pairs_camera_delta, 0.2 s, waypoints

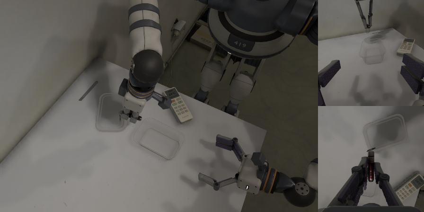R -81 22 708, -25 45 86, 30 -80 51, 13. L 138 143 684, -86 -27 43, 50 -64 59, 120. Camera 743, 2 -53 -85

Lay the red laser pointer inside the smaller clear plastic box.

R: position x=+42 y=+19 z=-9 rotation rx=-0.3 ry=+3.4 rz=+5.2 grip=-13 | L: position x=+0 y=+0 z=+1
